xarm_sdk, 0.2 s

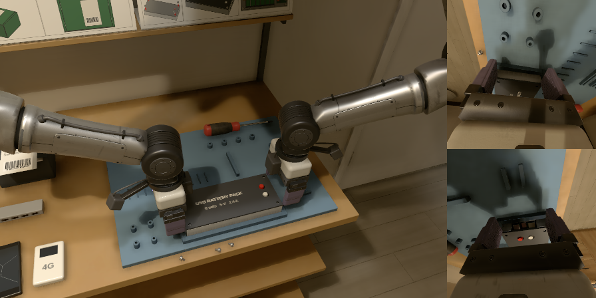R -34 -112 56, 0 2 -100, -100 0 0, 82. L -36 148 56, 0 -3 -100, 100 1 0, 82. Base. Camera -503 213 688, 67 -25 -69, -31 -95 4
right.set_servo_cartesian([-33.6, -112.1, 55.6, 180.0, 1.3, -89.8])
right.set_gripper_position(740)
left.set_servo_cartesian([-36.2, 147.5, 56.4, -179.9, 1.6, 90.9])
left.set_gripper_position(745)
base.move(0.0, 0.0, 0.0)

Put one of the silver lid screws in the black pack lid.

right.set_servo_cartesian([-33.7, -113.5, 64.6, 180.0, 1.3, -89.8])
left.set_servo_cartesian([-36.2, 147.5, 65.4, -179.9, 1.6, 90.9])
base.move(0.0, -0.1, 0.0)
